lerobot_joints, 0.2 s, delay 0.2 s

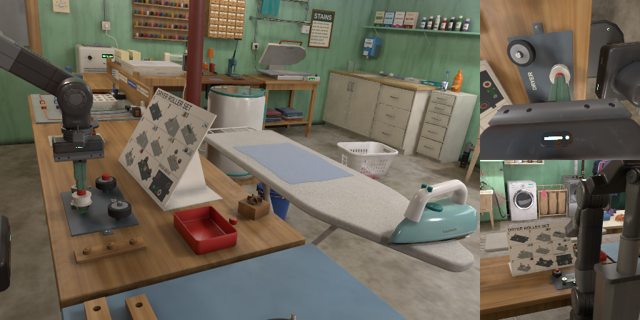R joints 6 8 113 0 59 -96, 346 -97 92, 0 0 -100, -100 1 0, 0. Torso joints 382. Base. Camera 243 -1029 501, 49 81 -34, 87 -49 9
{"j1.pos": 6.4, "j2.pos": 8.4, "j3.pos": 112.8, "j4.pos": 0.0, "j5.pos": 58.7, "j6.pos": -95.8, "grip.pos": 0, "t1.pos": 381.7, "forward.pos": 0.0, "left.pos": 0.0, "turn_left.pos": 0.0}

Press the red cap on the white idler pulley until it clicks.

{"j1.pos": 6.3, "j2.pos": 7.6, "j3.pos": 112.4, "j4.pos": 0.1, "j5.pos": 60.1, "j6.pos": -95.3, "grip.pos": 30, "t1.pos": 381.8, "forward.pos": 0.0, "left.pos": 0.2, "turn_left.pos": 0.0}
